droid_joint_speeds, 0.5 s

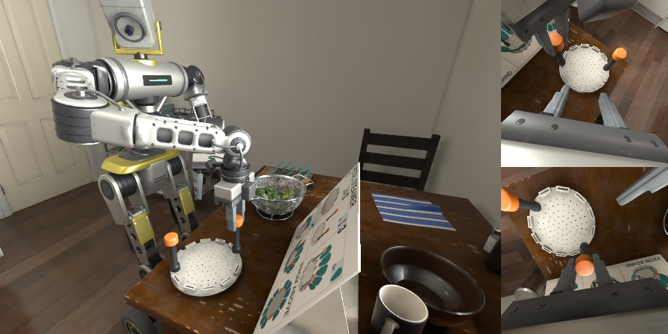R joints 77 29 -92 74 82 -79 -137, 524 -162 142, 0 0 -100, -5 100 0, 30. L joints 24 -4 -45 102 21 -86 -7, 407 -113 162, 28 -50 -82, -87 -50 0, 56. Torso joints 464. Base. Camera 796 -573 484, -46 81 -37, 87 49 1

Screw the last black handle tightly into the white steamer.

[-0.07, -0.04, -0.01, -0.08, -0.03, 0.06, -0.02, 0.81, -0.15, 0.00, -0.12, -0.41, -0.10, 0.52, -0.08, 1.00, 0.000, 0.000, 0.000, 0.000]
